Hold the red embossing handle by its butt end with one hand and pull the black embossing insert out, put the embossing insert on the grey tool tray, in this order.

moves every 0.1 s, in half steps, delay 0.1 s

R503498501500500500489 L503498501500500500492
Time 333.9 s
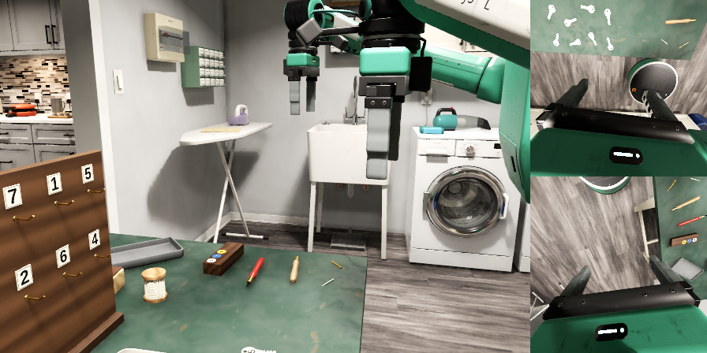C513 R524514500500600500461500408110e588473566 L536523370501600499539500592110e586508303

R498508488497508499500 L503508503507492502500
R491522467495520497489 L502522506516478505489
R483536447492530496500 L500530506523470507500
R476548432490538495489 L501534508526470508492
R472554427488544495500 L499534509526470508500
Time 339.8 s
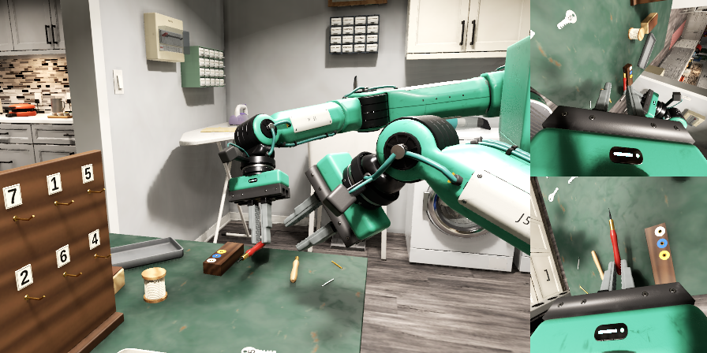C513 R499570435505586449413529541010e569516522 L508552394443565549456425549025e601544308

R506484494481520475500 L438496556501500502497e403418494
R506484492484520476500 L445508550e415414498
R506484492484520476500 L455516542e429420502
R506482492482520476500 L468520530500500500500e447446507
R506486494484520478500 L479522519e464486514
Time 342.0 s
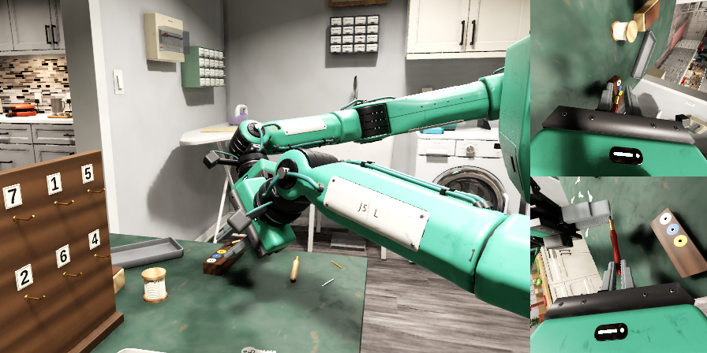C513 R500565431513568428442564550010e570522524 L484565414443566549457425550022e574537315

hold
hold
hold
L503496501
hold
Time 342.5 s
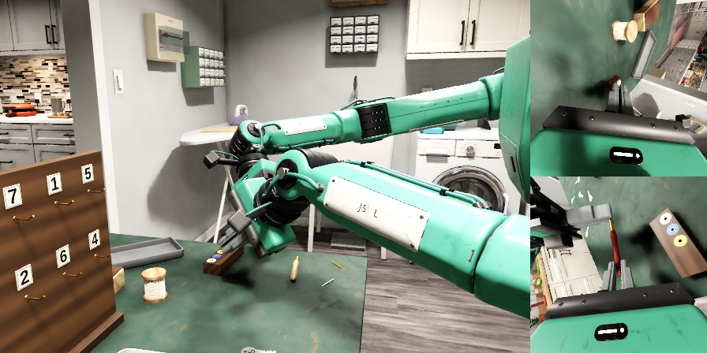C513 R500565431513568428442564550010e570522524 L484565414443566549456425550002e574537315

hold
hold
L499496498
L499496496
L495496491501498502500
L490496489
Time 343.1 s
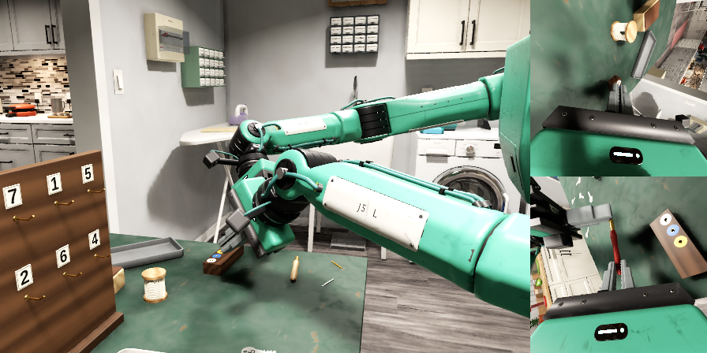C513 R500565431513568428442564550010e570522523 L484565413443565550457425549002e575537314

L487496485
L487496485
L487496485
L489496487
hold
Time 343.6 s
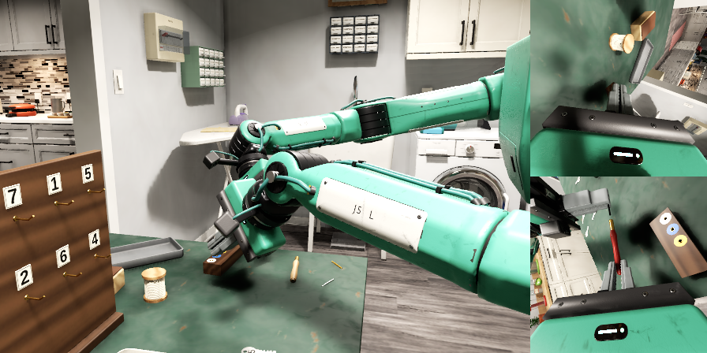C513 R500565431513568428442564550010e570522524 L480565409442565549456424549002e575535314

L501498497
R503498501
hold
R503500501501498502500
R502508506504494507500
R500514513509490514500
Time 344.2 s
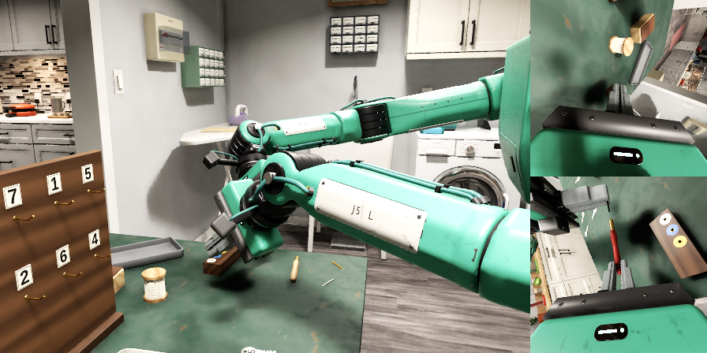C513 R500566432513570429439562550010e570522523 L479565409442565549456424549002e575534314

R500514513513484521500
R501510510516480524500
R501508508516480524500
R501510508517480526500
R500508506517480526500
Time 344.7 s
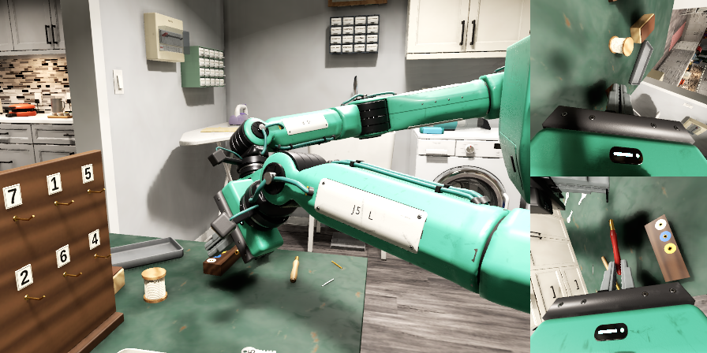C513 R499570434508581442420539545010e569518522 L479565409442565549457424549002e575534314

R500508506518480524500e496476487
R500508506518480524500e496476489
R500508506517478526500
R500508506517478526500
R500508506516480524500
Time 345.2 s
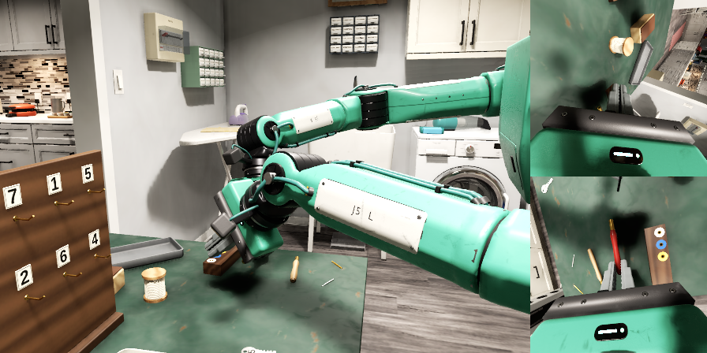C513 R498573436497591458406512531010e568512522 L479565409442565549456424549002e575534314

R499518504513486519500
R501530504508490512500
R501532502504494507500
R503528501
R503514501
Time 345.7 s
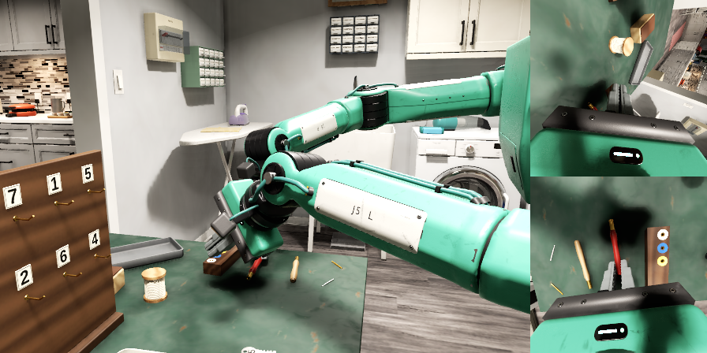C513 R498581436491593464403499523010e568514521 L479565409442565549456424549002e575534314

hold
hold
hold
R503498501500500500517
R505492503 L500496500499500498500
R505468503 L482486495497500497500
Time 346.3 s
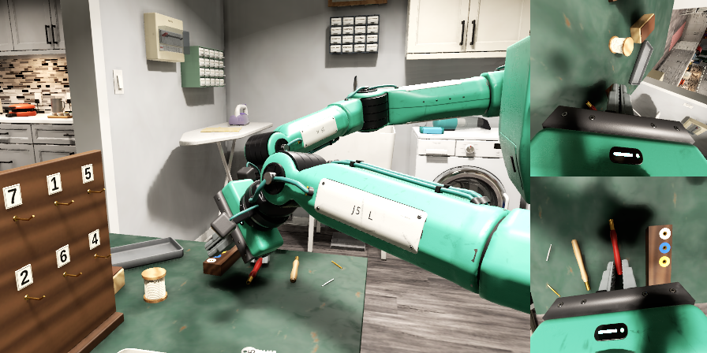C513 R498581437491593464403499523027e568514521 L479565408443566549456425549002e574535314

R509444508 L460478494491500492500
R525436519 L446482515485498486500e434560570
R541436535499500498509 L443490544480498483500e413590613
R552440548 L441496563477498480500e398568632
R565444557500500500517 L439498572474496477500e391526637
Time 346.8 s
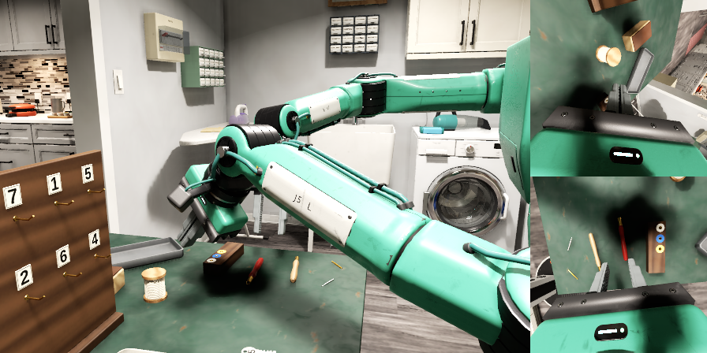C513 R505565443491593464403500523036e570503535 L465562416453579538446440559002e555548335

R569450557 L440496574471496476500
R566456554499500498517 L440494574471496476500
R557466547499500498500 L439496572472496478500
R546474538 L438498575474498477500
R528484522 L443504569474498477500
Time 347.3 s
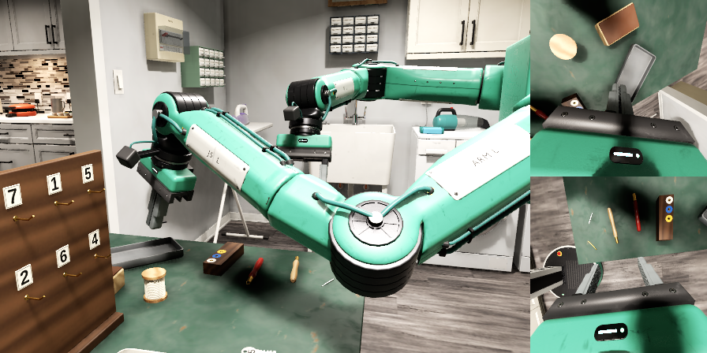C513 R521554457491593464403499523070e577495555 L447562436474595514434472569002e530540373

R513492508 L449516563474498479500
L466528543478498484500
L485540518484498489500
L498534501489498493500
hold
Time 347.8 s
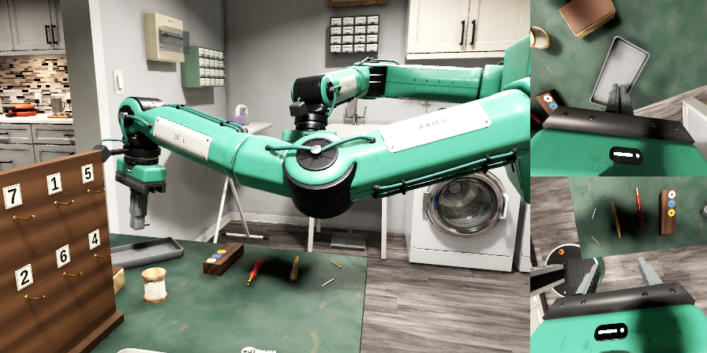C513 R522553458491593464403500523070e577494556 L439570446489599496430495572002e523530399

L504502501
hold
hold
hold
hold
L507516502
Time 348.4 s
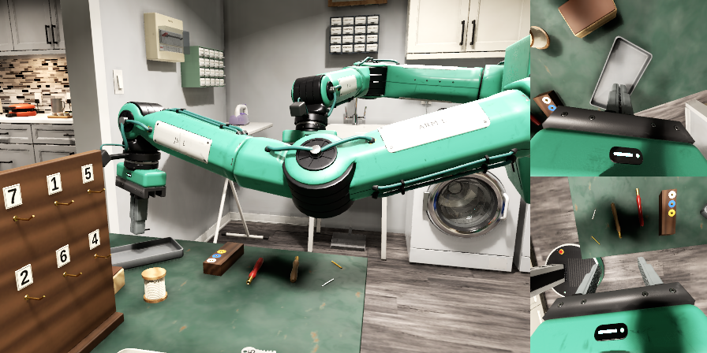C513 R522553458491593464403500523070e577494556 L439571446489599496430495571002e523530399

L511536503
L511542503
L507536502
L504528501502498499500
L503518501
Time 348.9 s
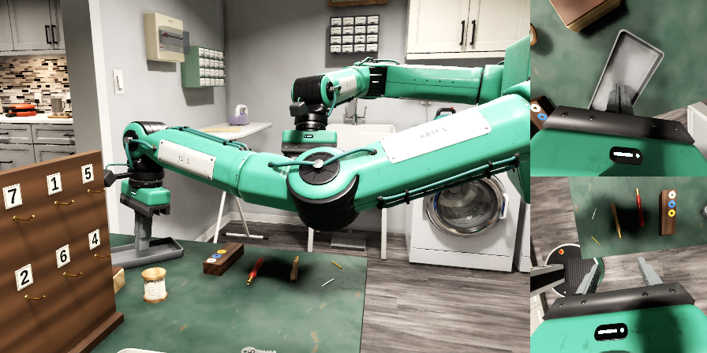C513 R522554458491593464403500523070e577494556 L440581446490599496430495571002e525535398

L504508501
hold
hold
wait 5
L503496501498500501512
L503492501
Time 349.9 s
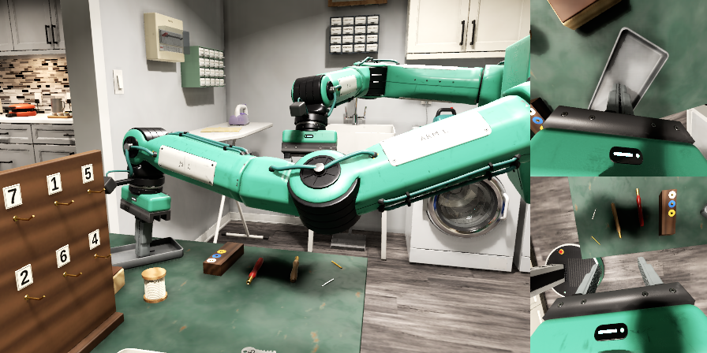C513 R522553458491593464403500523070e577494556 L441582446490599496429495571002e525536399

L506474500
L509452501e496480495
L511434503e492470494
L512422505500502500528
L512422505
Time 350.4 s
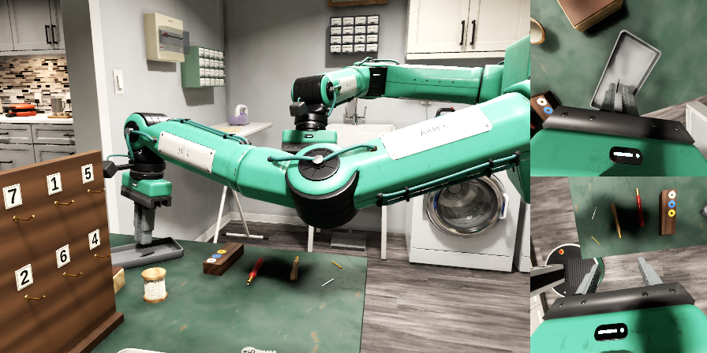C513 R522553458491593464403500523070e577494556 L442571447489599496430495571024e523531396

L511432503500500500535
L509446501
R503498501 L507458502
L505476503
L505492503
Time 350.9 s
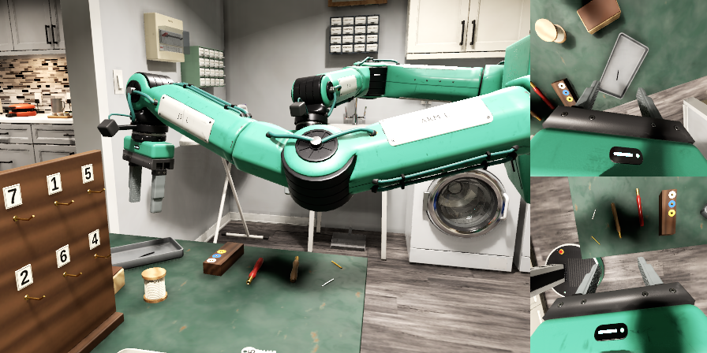C513 R522553458491593464403500523070e577494556 L443556447489599496430495571070e522526396

hold
hold
hold
hold
hold
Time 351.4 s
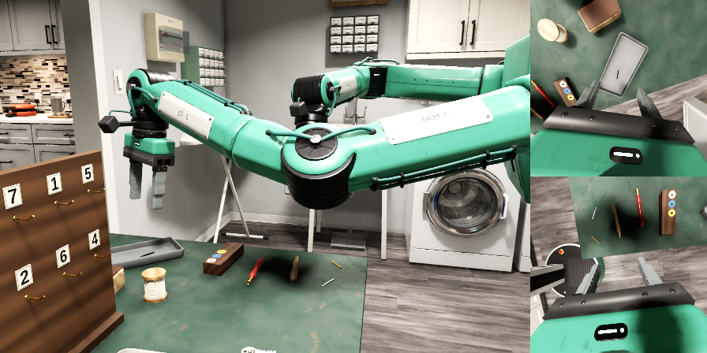C513 R522553458491593464403500523070e577494556 L443556447489599496430495571070e522526396

hold
hold
hold
hold
hold
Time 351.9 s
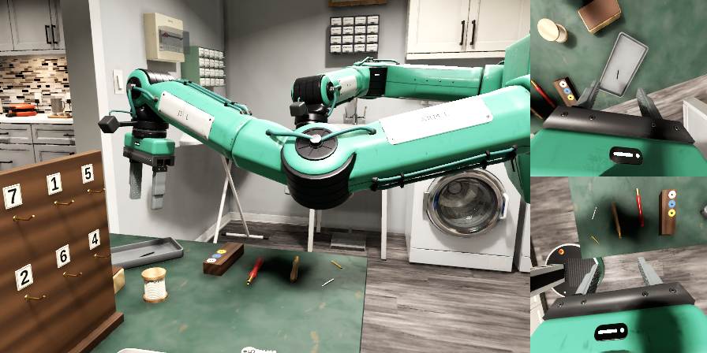C513 R522553458491593464403500523070e577494556 L443556447489599496430495571070e522526396

done
